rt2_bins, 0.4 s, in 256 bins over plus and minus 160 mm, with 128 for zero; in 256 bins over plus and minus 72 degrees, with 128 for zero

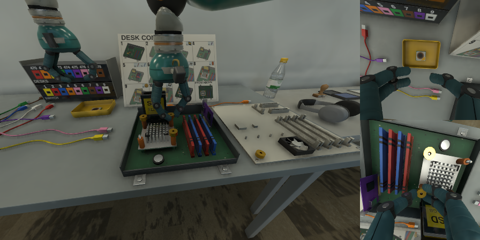R 485 -31 71, 1 0 -100, -22 98 0, 8, tips 0 -13 146, 12 12 146, -12 12 147. L 647 263 125, 9 1 -100, 6 -100 -1, 33, tips 0 26 130, 12 -24 131, -12 -25 131. Base. Head -8 33. Camera 196 -13 235, 83 -12 -54, -14 -99 0

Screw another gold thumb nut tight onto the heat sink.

0 127 128 128 128 128 87 241 128 117 132 128 135 130 128 138 132 128 128 128 128 128 128 188 128 128 128 128 128 128 128 128 128 128 128 128 128 128
